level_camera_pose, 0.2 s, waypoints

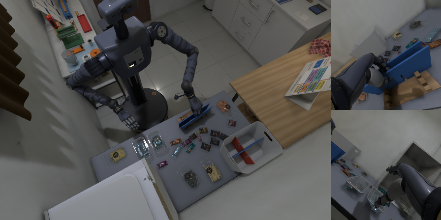R -249 1122 388, 51 62 -60, 47 -78 -40, 96, tips 15 -12 123, 21 106 124, 4 106 125, -13 107 122, -28 104 102. L 179 1159 494, 12 98 -17, -55 21 81, 14, tips 15 -32 124, 23 -61 126, 6 -61 126, -10 -40 66, -21 -39 59. Base. Camera 1274, -3 91 41, 100 3 0
R438780347551562440547422460096t500500500i500500500m500500500r500500500l500500500 L545790374512598483445521581014t500500500i500500500m500500500r500500500l500500500 B500500500

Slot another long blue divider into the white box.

L545790374511598483445521581008t500495500i500505500m500505500r499500500
